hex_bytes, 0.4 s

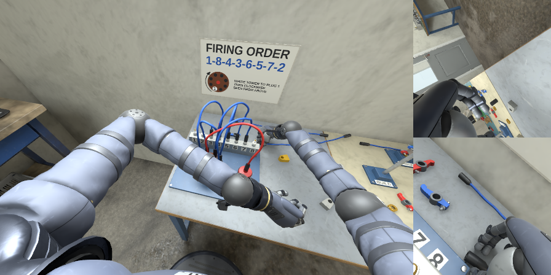R 283 621 533, -11 99 0, -4 0 100, 25, tips 15 27 124, 23 67 125, 7 67 125, -10 40 66, -21 39 60. L 248 479 176, 71 44 55, -46 -29 84, 28, tips 14 -25 124, 23 -68 125, 6 -68 125, -10 -41 66, -21 -39 59. Base. Camera 638, 0 74 67, 100 0 0

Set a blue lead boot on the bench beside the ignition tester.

80680380B800800800D5C7FF84880A8007C27F77FF7C8809800800800800800800800800800800800800B3F800800800800800800800800800800800800800800800800800800
